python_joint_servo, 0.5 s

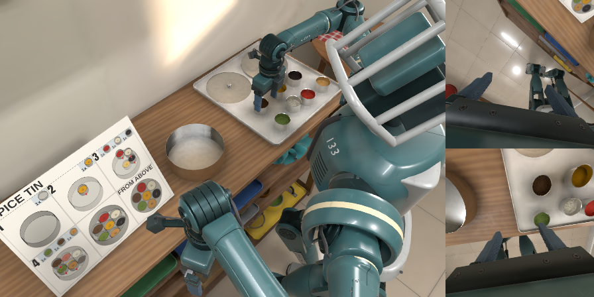R joints 91 71 -89 130 -89 91 -100, 340 -269 164, 0 0 -100, -36 -93 0, 76. L joints 15 114 11 125 -56 97 -144, 285 350 332, 0 0 -100, 0 -100 0, 110. Torso joints 389. Base. Camera 172 581 1006, 22 -58 -79, -93 -36 0
right.servo_j([1.584, 1.240, -1.557, 2.269, -1.547, 1.590, -1.746])
right.gripper.move(0.076)
left.servo_j([0.262, 1.987, 0.183, 2.179, -0.973, 1.688, -2.514])
left.gripper.move(0.110)
torso.move(0.389)
base.move(0.000, 0.000, 0.000)

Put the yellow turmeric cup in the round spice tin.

right.servo_j([1.473, 1.533, -1.579, 2.141, -1.634, 1.486, -2.034])
left.servo_j([0.261, 1.988, 0.184, 2.180, -0.973, 1.687, -2.514])
